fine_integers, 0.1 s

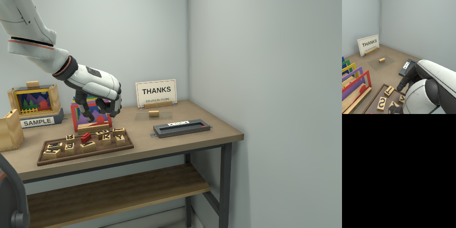R 638 32 904, 38 15 -91, 42 -91 3, 26, tips 21 33 177, 21 100 178, 9 62 106, -14 57 94, -30 56 85. Camera -68 -178 1125, 95 -1 -31, -2 -100 -4
63787,3245,90412,-29390,-6586,-6363,2626,2114,3322,17673,2140,9984,17765,891,6172,10559,-1411,5732,9376,-3039,5584,8477

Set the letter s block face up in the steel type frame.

65831,5638,89706,-28566,-8456,-5725,2626,2121,3360,17616,2102,10001,17763,872,6172,10506,-1415,5737,9378,-3000,5586,8490
